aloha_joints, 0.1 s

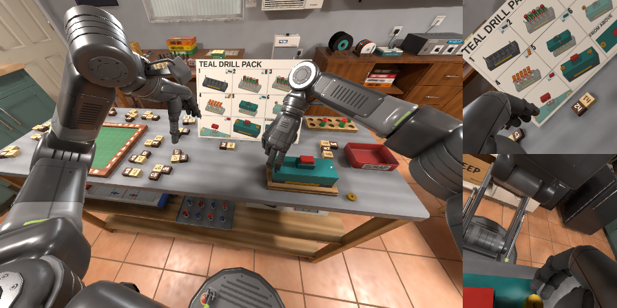R joints 101 9 -88 64 129 -104 -101, 462 -1 56, 0 0 -100, -95 32 0, 30, tips 15 24 124, 24 70 125, 6 68 125, -9 41 58, -22 41 52. L joints 80 54 -31 127 72 -115 54, 420 256 167, -1 0 -100, -100 0 1, 96, tips 15 12 123, 21 -106 124, 4 -106 125, -13 -107 122, -28 -104 102. Torso joints 209. Base. Head 18 40. Camera 137 29 413, 64 24 -73, 31 -95 -4
[1.398, 0.940, -0.545, 2.221, 1.257, -2.005, 0.940, 1.00, 0.015, 0.012, 0.123, 0.021, -0.106, 0.124, 0.004, -0.106, 0.125, -0.013, -0.107, 0.122, -0.028, -0.104, 0.102, 1.769, 0.162, -1.528, 1.110, 2.243, -1.810, -1.767, 0.31, 0.015, 0.024, 0.124, 0.024, 0.070, 0.125, 0.006, 0.068, 0.125, -0.009, 0.041, 0.058, -0.022, 0.041, 0.052, 0.209, 0.000, 0.000, 0.000, 0.314, 0.700]

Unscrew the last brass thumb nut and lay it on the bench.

[1.406, 0.936, -0.545, 2.220, 1.260, -2.011, 0.942, 1.00, 0.015, 0.012, 0.123, 0.021, -0.106, 0.124, 0.004, -0.106, 0.125, -0.013, -0.107, 0.122, -0.028, -0.104, 0.102, 1.781, 0.318, -1.541, 1.304, 2.265, -1.522, -1.388, 0.35, 0.015, 0.021, 0.124, 0.024, 0.071, 0.125, 0.007, 0.070, 0.125, -0.009, 0.041, 0.061, -0.021, 0.039, 0.057, 0.208, 0.000, 0.000, 0.000, 0.314, 0.700]
